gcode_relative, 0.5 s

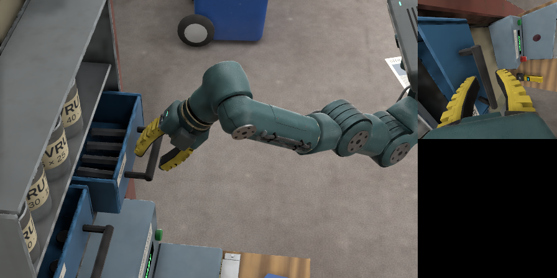R 454 -448 1348, 20 -57 -80, -27 75 -60, 37. Base. Camera 1229 59 2293, -64 -32 -70, -44 90 0

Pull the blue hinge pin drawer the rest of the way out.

G91 G1 X0.0 Y0.0 Z0.0 A0.0 B0.0 C0.0 S0.0
